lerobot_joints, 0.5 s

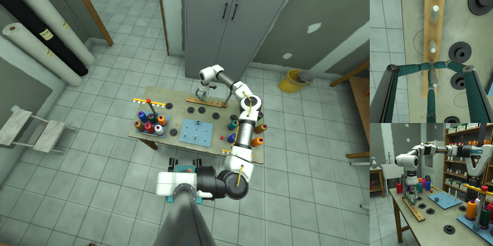R joints 98 23 -114 57 -74 75 68, 683 -125 64, 0 0 -100, -80 60 0, 6, tips 0 -8 199, 9 6 199, -9 5 199. Torso joints 337. Base. Camera 76 -4 1036, 36 2 -93, 3 -100 0
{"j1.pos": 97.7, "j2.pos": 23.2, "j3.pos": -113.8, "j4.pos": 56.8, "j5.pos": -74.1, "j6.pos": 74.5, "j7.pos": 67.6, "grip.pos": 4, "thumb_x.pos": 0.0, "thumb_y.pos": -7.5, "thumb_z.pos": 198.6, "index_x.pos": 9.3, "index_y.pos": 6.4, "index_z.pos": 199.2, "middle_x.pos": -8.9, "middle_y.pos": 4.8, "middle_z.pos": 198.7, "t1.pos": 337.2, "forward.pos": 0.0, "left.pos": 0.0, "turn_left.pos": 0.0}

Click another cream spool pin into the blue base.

{"j1.pos": 104.2, "j2.pos": 33.0, "j3.pos": -115.7, "j4.pos": 80.6, "j5.pos": -77.1, "j6.pos": 72.9, "j7.pos": 80.6, "grip.pos": 0, "thumb_x.pos": 0.0, "thumb_y.pos": 3.6, "thumb_z.pos": 194.8, "index_x.pos": -5.7, "index_y.pos": -3.6, "index_z.pos": 192.2, "middle_x.pos": 6.1, "middle_y.pos": -2.2, "middle_z.pos": 192.7, "t1.pos": 338.9, "forward.pos": 0.0, "left.pos": 0.0, "turn_left.pos": 0.0}
